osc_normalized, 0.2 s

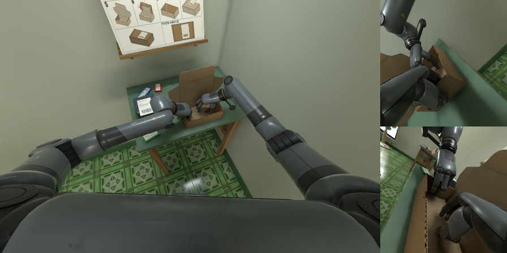R 618 -59 825, 1 24 -97, 7 97 24, 25, tips 17 27 124, 25 68 125, 6 68 124, -13 40 67. L 552 54 838, 25 11 -96, -42 91 0, 8, tips 16 -40 123, 25 -65 124, 6 -65 123, -14 -43 56. Base. Head 2 58. Camera 118 2 1445, 53 2 -85, 3 -100 0

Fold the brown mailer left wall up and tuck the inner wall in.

[0.000, 0.000, 0.000, 0.000, 0.000, 0.000, 0.46, 0.000, 0.000, 0.000, 0.000, 0.000, 0.000, 0.000, 0.000, 0.000, 0.000, 0.000, 0.000, 0.000, 0.000, 0.000, 0.000, 0.000, 0.000, 0.68, -0.001, 0.041, 0.003, 0.004, -0.030, 0.001, 0.000, -0.031, 0.004, 0.000, 0.000, 0.000, 0.000, 0.000, 0.000, 0.000, 0.000]
